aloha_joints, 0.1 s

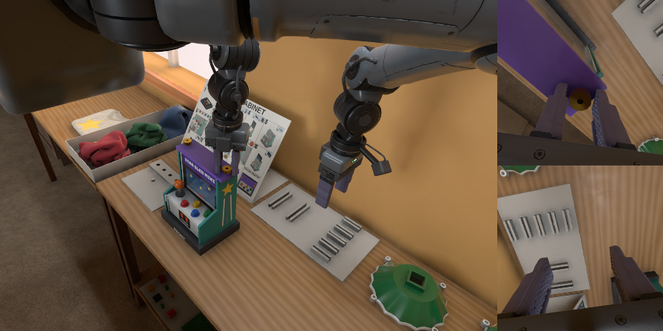R joints 94 55 -123 111 -61 -9 54, 404 -308 262, 0 0 -100, -100 0 0, 68. L joints 82 -6 -112 101 -70 -12 53, 293 -72 250, 0 0 -100, 60 -80 0, 31. Torso joints 708. Base. Camera -122 -534 728, 58 55 -60, 71 -70 6
[1.439, -0.097, -1.956, 1.763, -1.225, -0.202, 0.922, 0.33, 1.637, 0.960, -2.149, 1.944, -1.061, -0.149, 0.935, 0.72, 0.708, 0.000, 0.000, 0.000]

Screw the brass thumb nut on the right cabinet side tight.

[1.442, -0.099, -1.960, 1.763, -1.221, -0.199, 0.888, 0.26, 1.637, 0.960, -2.149, 1.944, -1.061, -0.149, 0.935, 0.72, 0.708, 0.000, 0.000, 0.000]
